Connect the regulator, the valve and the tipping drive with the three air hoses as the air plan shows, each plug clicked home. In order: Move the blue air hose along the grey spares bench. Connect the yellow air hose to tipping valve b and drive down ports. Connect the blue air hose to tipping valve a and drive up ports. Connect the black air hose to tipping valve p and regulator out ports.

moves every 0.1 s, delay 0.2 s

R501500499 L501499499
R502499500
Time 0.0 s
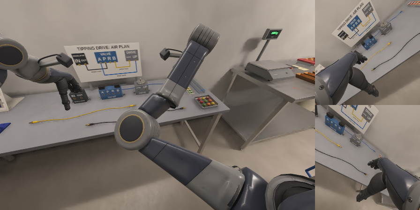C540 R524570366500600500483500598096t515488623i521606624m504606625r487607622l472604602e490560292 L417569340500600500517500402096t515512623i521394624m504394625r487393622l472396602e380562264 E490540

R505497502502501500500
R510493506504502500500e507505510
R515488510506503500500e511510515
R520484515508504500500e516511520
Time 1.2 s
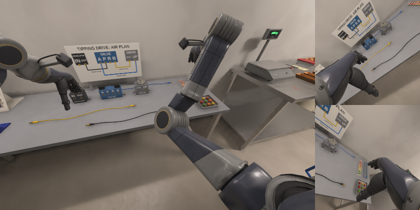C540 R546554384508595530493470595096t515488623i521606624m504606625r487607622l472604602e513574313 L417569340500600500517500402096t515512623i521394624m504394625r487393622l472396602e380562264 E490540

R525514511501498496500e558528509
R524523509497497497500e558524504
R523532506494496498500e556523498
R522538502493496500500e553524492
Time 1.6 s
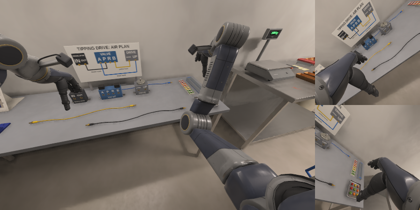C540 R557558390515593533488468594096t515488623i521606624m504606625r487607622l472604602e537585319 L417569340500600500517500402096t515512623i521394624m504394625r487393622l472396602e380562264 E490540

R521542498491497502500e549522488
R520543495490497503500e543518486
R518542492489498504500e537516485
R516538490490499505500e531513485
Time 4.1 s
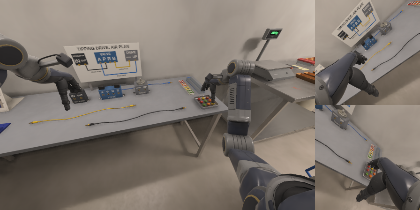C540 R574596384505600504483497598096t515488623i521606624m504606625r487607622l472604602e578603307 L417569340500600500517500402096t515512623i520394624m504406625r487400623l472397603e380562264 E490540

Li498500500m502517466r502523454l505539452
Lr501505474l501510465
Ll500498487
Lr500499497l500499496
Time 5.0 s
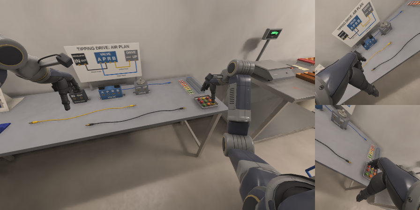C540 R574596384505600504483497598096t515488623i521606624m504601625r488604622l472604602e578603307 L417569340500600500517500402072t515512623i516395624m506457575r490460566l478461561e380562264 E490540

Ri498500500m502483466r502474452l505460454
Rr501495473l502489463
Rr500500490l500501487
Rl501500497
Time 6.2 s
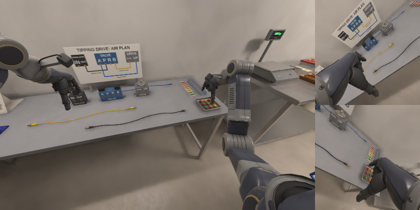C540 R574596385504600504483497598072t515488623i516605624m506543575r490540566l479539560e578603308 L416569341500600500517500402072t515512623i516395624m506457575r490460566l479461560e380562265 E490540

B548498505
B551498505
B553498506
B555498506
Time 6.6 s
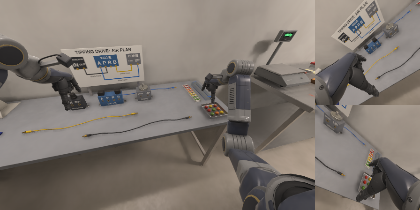C540 R574596384505600504483497598071t515488623i516605624m506543575r490540566l479539560e578603308 L416569341500600500517500402072t515512623i516395624m506457575r490460566l479461560e380562265 E490540

B557498506
B558498506
B557498506
B555498506
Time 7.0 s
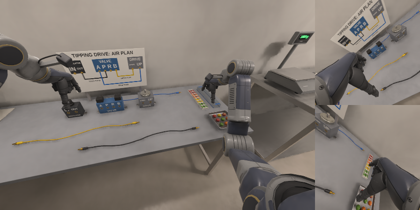C540 R574596384505600504483497598071t515488623i516605624m506543575r490540566l479539560e578603307 L417569340500600500517500402072t515512623i516395624m506457575r490460566l479461560e380562264 E490540

B553498506
B551498506
B547498505
B543498505
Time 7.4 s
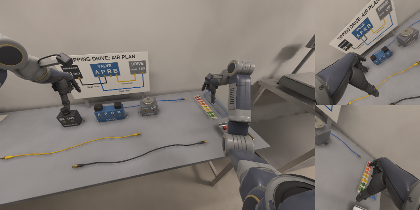C540 R574596384505600504483497598071t515488623i516605624m506543575r490540566l479539560e578603306 L417569340500600500517500402072t515512623i516395624m506457575r490460566l479461560e380562263 E490540

B538498504
B533498503
B527499503
B521499503
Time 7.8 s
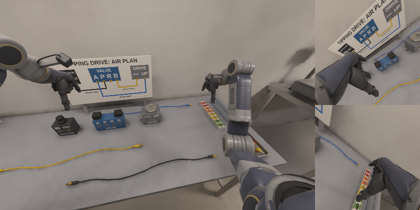C540 R574596384505600504483497598071t515488623i516605624m506543575r490540566l479539560e578603306 L417569340500600500517500402072t515512623i516395624m506457575r490460566l479461560e380562263 E490540

B514499502
B507500500
hold
hold
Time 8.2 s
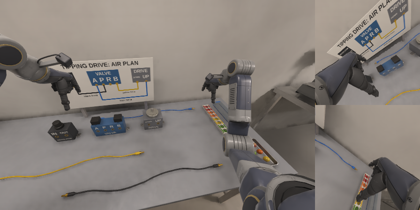C540 R574596383505600504483497598071t515488623i516605624m506543575r490540566l479539560e578603306 L417569340500600500517500402072t515512623i516395624m506457575r490460566l479461560e380562263 E490540

hold
hold
hold
E507504
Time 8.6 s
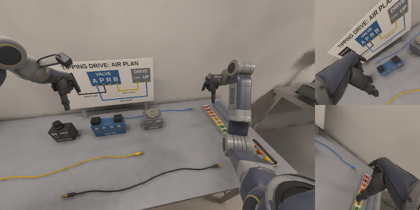C540 R574595384504600504483497598071t515488623i516605624m506543575r490540566l479539560e578603307 L417569340500600500517500402072t515512623i516395624m506457575r490460566l479461560e380562264 E490540

L500499498 E523515
E539525
E542526
hold
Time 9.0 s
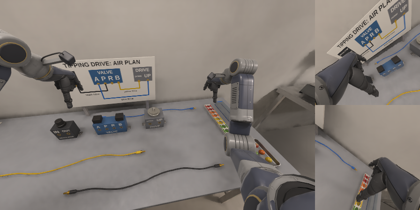C541 R578595382505600504485497599071t515488623i516605624m506543575r490540566l479539560e580603305 L420569343500600500514500401072t515512623i516395624m506457575r490460566l479461560e381562267 E492541

hold
hold
hold
R500499498
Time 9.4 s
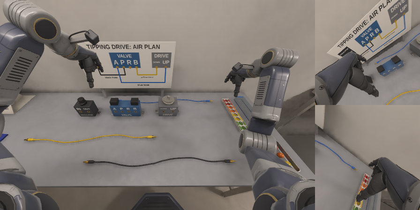C546 R599593370505600503500497600071t515488623i516605624m506543575r490540566l479539560e590601293 L437567354500600500500500400072t515512623i516395624m506457575r490460566l479461560e388560285 E500546

hold
hold
R500501503t500506502i499494502 L506503502t500494502i500506502
R499503508t500512501i500489501 L512507506500500499500t500488501i500511501
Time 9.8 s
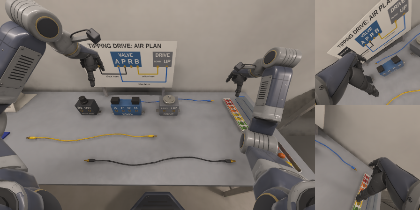C546 R600593370505600503500497600071t515488623i516605624m506543575r490540566l479539560e591601293 L438566354500600500500500400072t515512623i516395624m506457575r490460566l479461560e388560285 E500546

R499504512i500488501 L519512510499500499500i500512501
R500504514t500511499i500489497 L524515513499500499500t500489499i500511497
R500505517t500509495i500488489 L529518516499500498500t500491495i500512489
R499507520t500511489i501486482 L533520518499500498500t500489489i500514482
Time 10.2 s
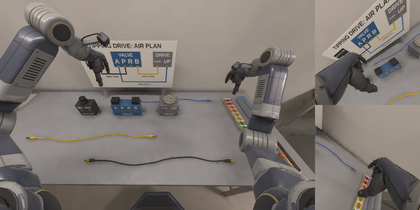C546 R600595374505600503500497600054t515499624i515593625m506543575r490540566l479539560e590600294 L444571357501600499500499400054t515501624i516407625m506457575r490460566l479461560e391561289 E500546

R498510523t501512484i501489486 L536522520499500498500t500488484i500511486e522505521
R498512524t501510486i501490492 L537523520499500498500t501490486i501510492e524505520
R498516524t501512492i501490499 L537523520499500498500t501488492i501510499e526506520
R498519524t501510497i501495500 L537523521500499498500t501490497i501505500
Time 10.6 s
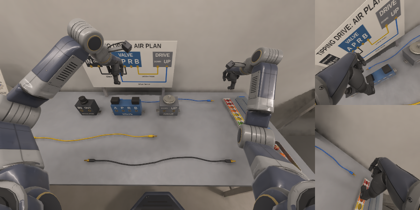C546 R600599383505600503500497600031t516514612i516577608m506543575r490540566l479539560e588597297 L458580366504600497500497400032t516486612i516423608m506457575r490460566l479461560e399563297 E500546

R498523521t500505499i500495500 L536523521500499497500t500495499i500505500
R499524517i500498500 L536523520499500497500i500502500
R499526512 L535525520499500498500
R499525509t500501500 L534526520500500498500t500499500e531506513
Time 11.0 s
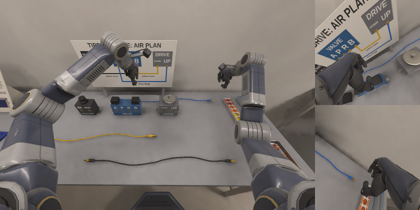C546 R599607393505600503500497600017t517524606i517569608m506543575r490540566l479539560e586595300 L475590375507600495500494400018t517476606i517431608m506457575r490460566l479461560e411566305 E500546

R500523506t500500499i500498499 L530531518500500498500t501500500i500502499
R500521503t500505499i501494498m500500498r500500498l500500498 L524535516500500498500t501495499i501506498m500500498r500500498l500500498
R499520502t500501500i500498499m500500499r501500500l500500499 L516540514t500499500i500502499m500499500r500499500l500500499
R498519502t501505499i501496498m500500498r500500498l500500499 L510540512500500499500t500495499i500504499m500500498r500500498l500500498
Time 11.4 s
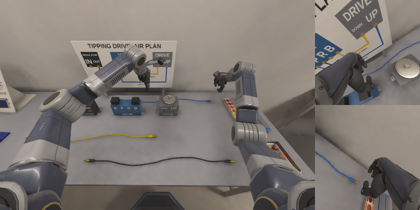C546 R599619398505600503500497600016t517524606i517567608m506543575r490540566l479539560e583597300 L489603384510599493500493400016t517476606i517433608m506457575r490460566l479461560e424570311 E500546

R498519502t500500501i499503501m500500501r500500501l500500501 L504537508t500500501i500497501m500500501r500500501l500500501
R499519502t500500501 L500533505e505515498
R499518502 L499531504501499499500e503512498
R499518502 L499530504500499499500
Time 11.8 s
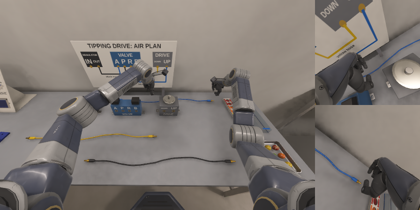C546 R599628399505600503500497600012t517527606i518565607m506543573r490540565l479539559e582599299 L493620389511599492500492400012t517473606i518435607m506457573r490460565l479461559e431578311 E500546

R499516501 L499527504
R500513501 L499525503
R500509501 L499520502
R499505500 L499514501
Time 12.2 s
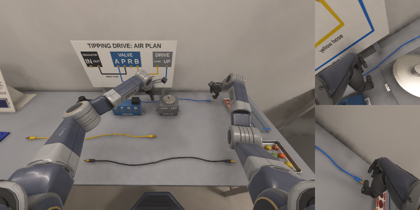C546 R599636400505600503500497600013t517526607i517567608m506543574r490540566l478539559e581601299 L493633391512599492500492400014t517474607i518433608m506457574r490460566l478461560e433583311 E500546

hold
R499500498 L499501499
hold
hold
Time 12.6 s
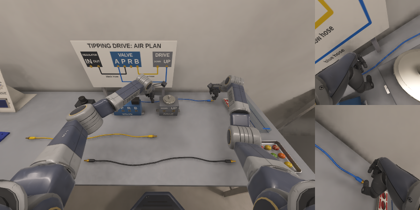C546 R599638401505600503500497600013t517526607i517567608m506543574r490540566l478539559e581601299 L493638392512599492500492400014t517474607i518433608m506457574r490460566l478461560e434586310 E500546

hold
hold
L499498498
R498498498 L499498497
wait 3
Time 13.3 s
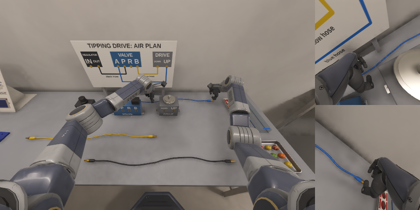C546 R599638401505600503500497600013t517526607i517567608m506543574r490540566l478539559e581601298 L493638392512599492500492400014t517474607i518433608m506457574r490460566l478461560e434586310 E500546

R498507498 L499506503500498500500
R497515497500501500500 L499514507500497500500
R496520497 L499519509500496500500
R496520497500501500500 L499520509501495500500
R497517497500501500500 L499518505
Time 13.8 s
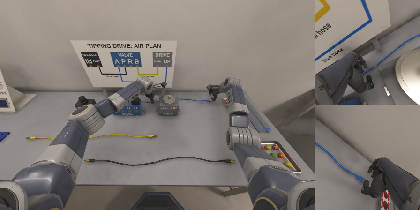C546 R598641401505600503501497600013t517526607i517567608m506543574r490540566l478539559e580603298 L493641394512599492503492400014t517474607i518433608m506457574r490460566l478461560e436587310 E500546

R498513498 L499515501
R499509499 L499511499
R499507498 L499508498
L499504499
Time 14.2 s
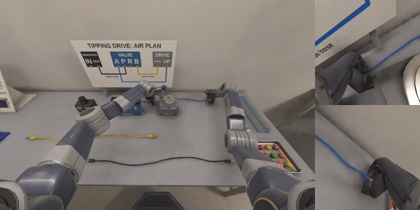C546 R597649400505600503502497600013t517526607i517567608m506543574r490540566l478539559e579605297 L493649397512599493507492401014t517474607i518433608m506457574r490460566l478461560e441589310 E500546

R499503498 Li499499501
L499503498499499500500
Rt501504500i500496500 Lt501496500i500503501
Ri501495500 L499503498499500500500t500495500i500504501
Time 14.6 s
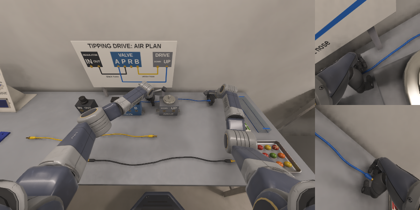C546 R597651401505600503502497600013t517527606i517567608m506543574r490540566l478539559e579605297 L493651397512599494507493400014t517474607i518434607m506457574r490460566l478461560e442590310 E500546

hold
Rt500503501i500496501 Lt500497500i500504501
Ri500496501 Li500504501
Ri500496501 Lt500498500i500504501
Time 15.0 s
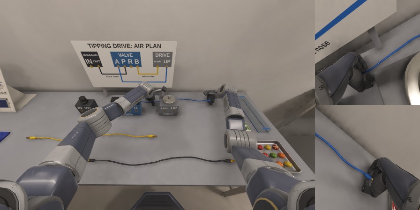C546 R597651401505600503502497600008t517530606i518563607m506543574r490540566l478539559e579605297 L493651398513599494507493401008t517470607i518437607m506457574r490460566l478461560e442590310 E500546

Rt500502500i500495500 Lt500498500i500504501
Rt501503500i501495500 Lt500497500i500504501
Rt501500500i500499500 Lt500497500i500504501
Rt501503498i501497498m500500498r500500499l501500499 Lt500497500i500504501
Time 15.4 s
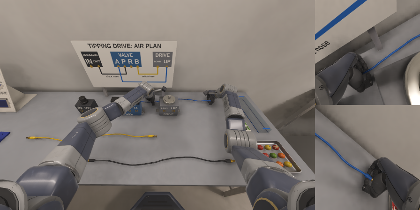C546 R597651401505600503502496600004t517532606i518559608m506543574r490540566l478539559e579605297 L493651397513599494507493401003t517467607i518441607m506457574r490460566l478461560e442590310 E500546

Rt501506497i501495497m500500497r500500497l501500497 Lt500497500i500504501
Ri501494497m500500497 Lt500497500i500504501
Rt501507497i501493497m500500497r500500497 Li500504500
Rm500500497r500500497l501500497 Lt500497499i501504499
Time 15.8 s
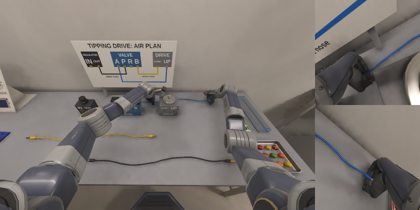C546 R597651401505600503502497600002t518534605i519558607m506543572r490540565l479539558e579605297 L493651397513599494507493401000t518464607i519446607m506457574r490460566l478461560e442590310 E500546

Rm500500497 Lt500495499i501505499
Rm500500497r500500497 Lt500498498i500502499
Rt500506498m500500497r500500497l500500498 Lt500495497i500504498m500500498r500500498l500500498
Lt501491495i501507496m500500497r500500497l501500497
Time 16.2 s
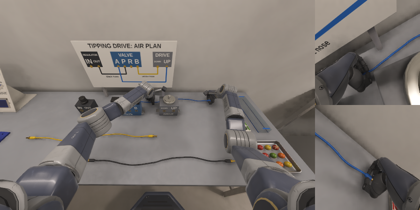C546 R597651401505600503502496600001t518534605i519558607m506543568r490540561l479539555e579605297 L493651397513599494507493401000t518463607i519447608m506457574r490460566l478461560e442590310 E500546

Rm500500497r500501498l500501498 Li502508496m500500497
Lm500500497r500500497l501499497
Lm500500497r500500497
Rm500501499r499501499l500501499 Li498507496m500500497l500500498
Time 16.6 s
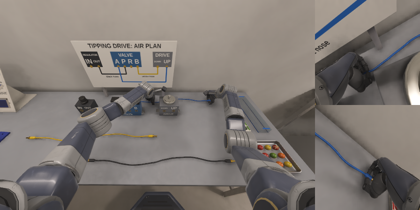C546 R597651401505600503502496600001t517534605i519558607m506543565r491540558l479540552e579605297 L493651397512599494507493401000t519463607i521448607m506457571r490460563l479461557e442590310 E500546

Lm500500497r500500497l500500498
Lm500500497l500500498
Rm500501499r500501499l500501499 Lm500500497r500499497l500499498
Lm500500497l500499498
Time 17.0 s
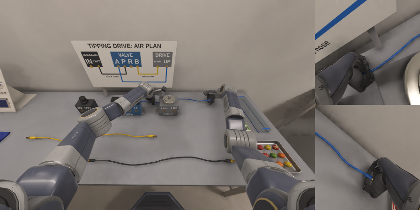C546 R597651401505600503502496600001t517534605i519558607m506544563r490541557l479541551e578605297 L493651397513599494507493401000t519463607i522448608m506457567r490460560l479460554e442590310 E500546

Lr500499498l500499498
R500498498 L498499497m500499498r500499499
R500490498 L498491496l500499499e496494502
R500483499 L499484496m500499499r499499499
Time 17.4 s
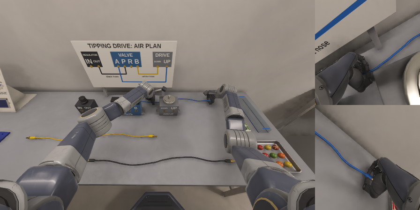C546 R597651401505600503502497600002t517534605i519558607m506545563r490542556l478542551e578605297 L493651397513599493507493401000t519463607i521448608m506457564r490459557l478459552e442590310 E500546

R499481498 L499481495m500499499r499499499
R499485498 L499486495t500493496i499506497
L499493497t500495497i499504498r500499500
Lm500500501l501501501
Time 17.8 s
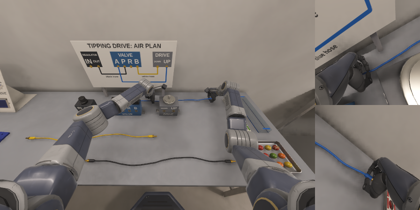C546 R597645400505600503502497600002t517534606i518558607m506545563r490542556l478542551e579605297 L493645395512599493507492401000t519463607i521448608m506455563r490458556l478458551e439588310 E500546

Lt500495497m500500502r500500501
hold
Lr500500501
Ll500500501
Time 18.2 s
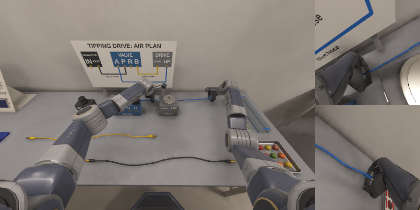C546 R597644400505600503502497600002t517534606i519558607m506545563r490542556l478542551e579604297 L493644395512599493508492401000t518463607i520448608m506455564r490458557l478459552e438587310 E500546

Lm500501501
R499496498 L499497498
R499486498 L499488496
R500475498 L499477493
R500462498 L499466490
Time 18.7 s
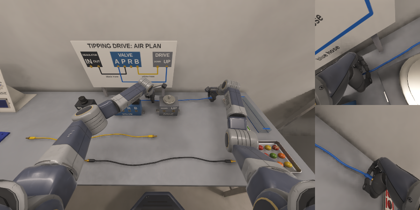C546 R597644400505600503502497600002t517534606i519558607m506545563r490542556l478542551e579604297 L493644395512599493507492401000t518463607i520448608m506456565r490458558l478459553e438587310 E500546

R500452497 L500457489e491481504
R501443497 L501449491t500494497
R502440496 L501444494t500493497i500505497m500499499l500500499
R502438495 L502441495m500499498r500500499
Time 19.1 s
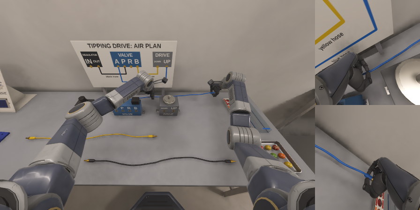C546 R597629400505600503502497600002t517534606i519558607m506545563r490542556l478542551e581600299 L493630392512599493508492401000t518463607i520448608m506456565r490458558l478459553e433582311 E500546

R502438495e508465511 L502441496t500494497e506469505
R502438495 L502441496t501495497i501504497e507466504
R502438495 L502441495m500500501l501500500
R501438495 L502441495i501504498r500500501
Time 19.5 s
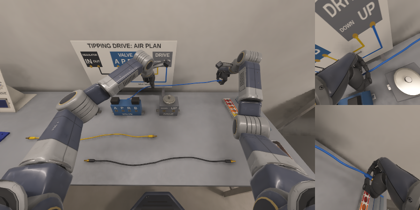C546 R598603398505600503502497600002t517534606i519558607m506545563r490542556l478542551e584588303 L494606390512599493508492401000t517463607i519448608m506455564r490458557l478459552e433571313 E500546

R500440490 L501442493l501500501
R499447476 L501444485501501502500e507468497
R498458462 L499451474503502504500m500501501
R496475450500499500500 L496466461504503507500
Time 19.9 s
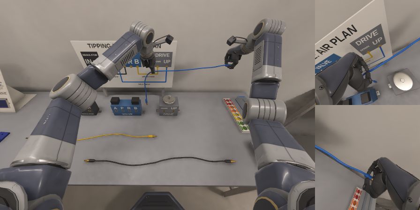C546 R599577396505600503502497600002t517534606i519558607m506545563r490542556l478542551e585571307 L495580388513599493508492401000t518463607i519448608m506455564r490458558l479459552e437557314 E500546

R495490444 L494482455504504509500t500494497i500505497
R495498449 L494493458504504508500i501506497m500500499r500500499l500500499
R495500458 L495499466504503507500t501493496i501506496m500499498e485497496
R496501470499499501500 L496501475502502505500t501492496i502507496r500499498
